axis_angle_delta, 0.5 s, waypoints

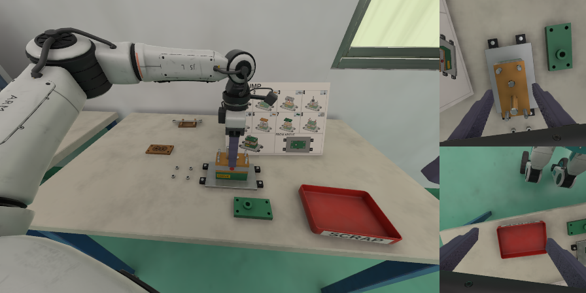R 400 -259 273, 0 1 -100, 0 100 1, 128. L 500 143 108, 0 0 -100, -94 -33 0, 74. Base. Head 24 38. Camera 149 35 429, 72 32 -62, 40 -92 0

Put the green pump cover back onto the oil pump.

right position: 0.0 0.0 0.0
left position: -1.4 -1.4 6.3
base: 0.0 0.0 0.0
head: -0.1 -0.1
